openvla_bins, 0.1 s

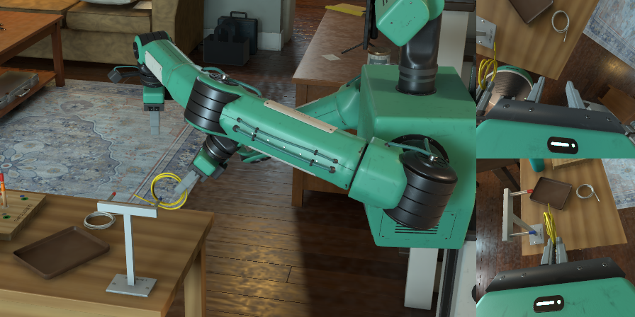R -129 65 1807, -62 66 43, 20 -40 90, 5. L -199 -84 1911, -4 79 61, -5 -61 79, 45. Camera 1781, 1 -91 -41

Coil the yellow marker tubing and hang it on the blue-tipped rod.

128 128 128 128 128 128 0 128 128 128 128 128 128 103
